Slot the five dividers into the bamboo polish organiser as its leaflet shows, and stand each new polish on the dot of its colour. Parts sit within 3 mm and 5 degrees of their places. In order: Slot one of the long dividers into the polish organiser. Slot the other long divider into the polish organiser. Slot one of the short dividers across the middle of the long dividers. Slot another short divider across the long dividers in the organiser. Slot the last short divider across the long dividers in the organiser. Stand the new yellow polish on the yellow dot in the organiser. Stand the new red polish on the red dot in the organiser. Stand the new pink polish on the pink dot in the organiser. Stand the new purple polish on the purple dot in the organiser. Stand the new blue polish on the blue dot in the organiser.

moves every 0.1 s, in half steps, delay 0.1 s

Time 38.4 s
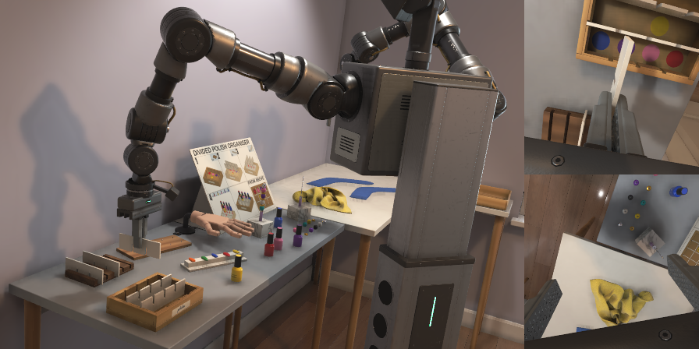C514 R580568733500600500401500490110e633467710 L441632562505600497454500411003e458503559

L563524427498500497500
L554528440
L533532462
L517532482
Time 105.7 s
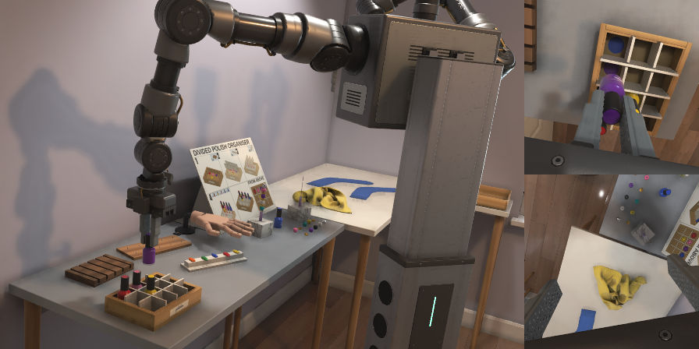C514 R580538733500600500401500490110e634437710 L445626559502600502587500451017e456495554

hold
L500514500e490508518
L502528499e483524530
L502540499e482534535
L500544500e484544534
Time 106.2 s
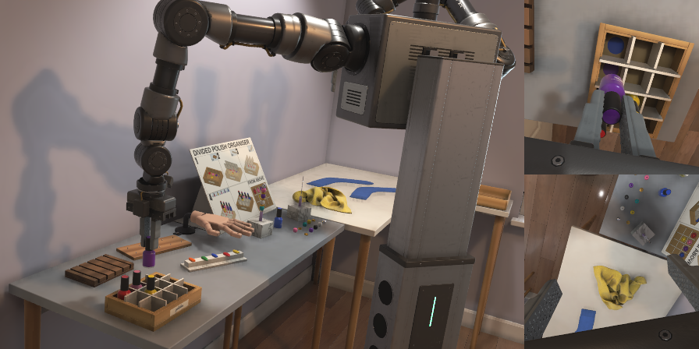C514 R580538733500600500401500490110e634437710 L445630559502600502587500451017e453499559

L500546500e487546532
L500544500
L502542499
L502538499
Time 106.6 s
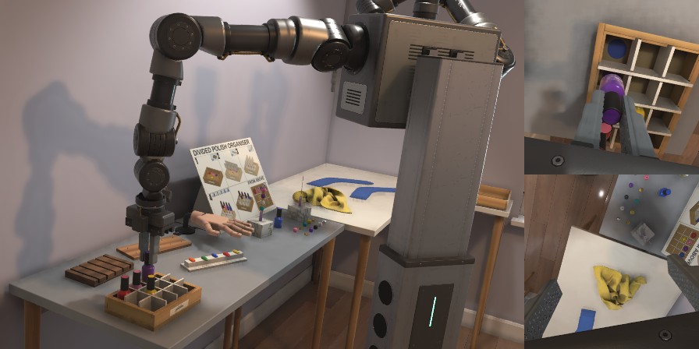C514 R579538733500600500401500490110e634437710 L445640559502600502587500451017e451509565

L500530500
L500522500
L500514500
L500508500
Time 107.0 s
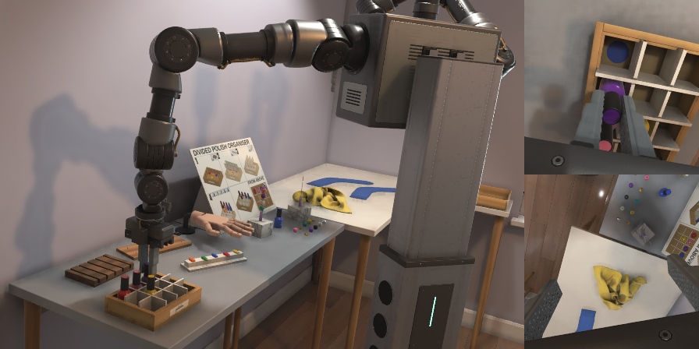C514 R579538734500600500401500490110e634437710 L445646559502600502587500451017e450514568

hold
L500502500500500500512
hold
hold
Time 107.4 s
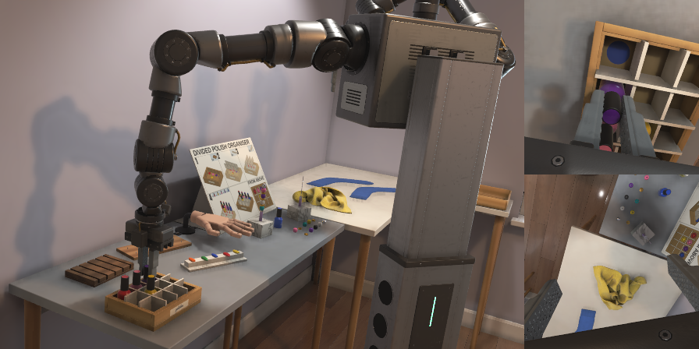C514 R580538733500600500401500490110e633437710 L445647559502600502587500451021e450515568

hold
hold
hold
L503480501
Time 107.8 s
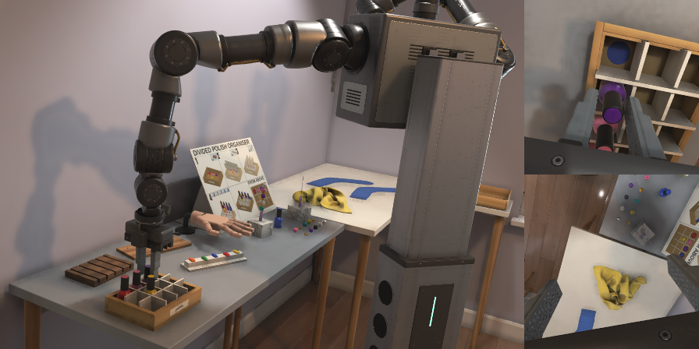C514 R579538733500600500401500490110e633437710 L445647559502600502587500451029e450515568

L501462502
L496452509
L492456521
L486464545
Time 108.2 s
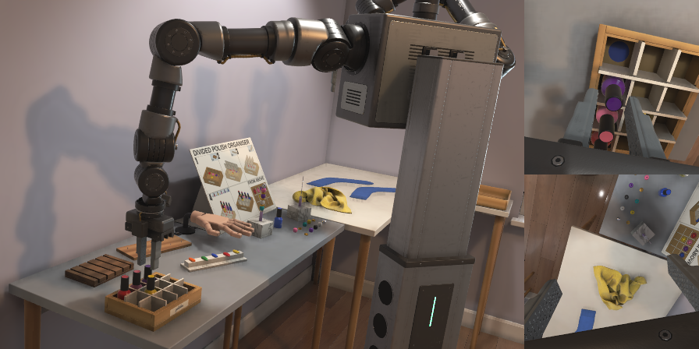C514 R580538733500600500401500490110e633437710 L444638562501600502587500451029e451506564

L477472569500500500515
L472476591
L472478605
L476478612
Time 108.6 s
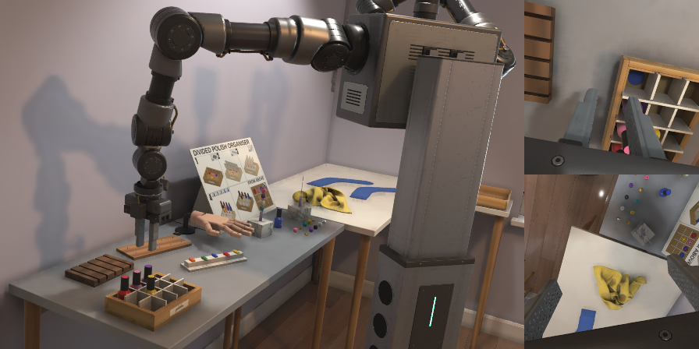C514 R579538734500600500401500490110e633437710 L438633581501600502587500451029e451503563

L481480616
L487480617
L490480615
L496482616
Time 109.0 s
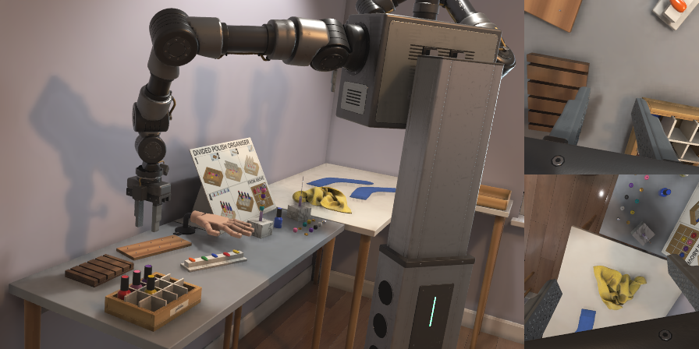C514 R580538733500600500401500490110e633437710 L436629602501600502587500451044e449507569

L502482615
L506482614
L513482615498500501500
L518484614
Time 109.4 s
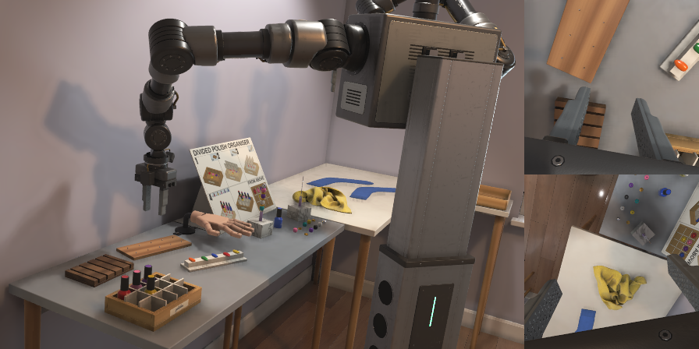C514 R579538733500600500401500490110e633437710 L437625626501600502587500451044e447513581

L524484613
L530484611
L537484611
L542486608
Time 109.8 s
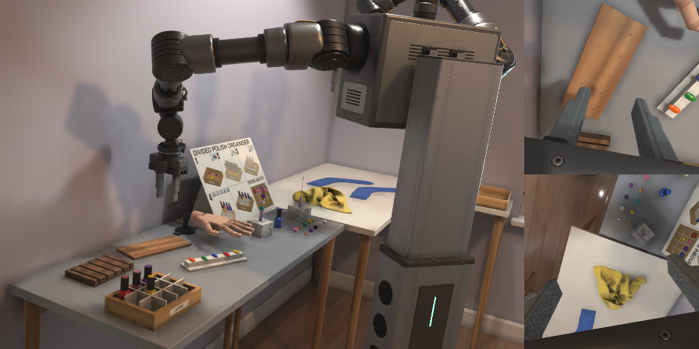C514 R579538734500600500401500490110e633437710 L443622648501600502587500451044e446519597

L549486607
L555488602
L560490599498502501500
L567490598
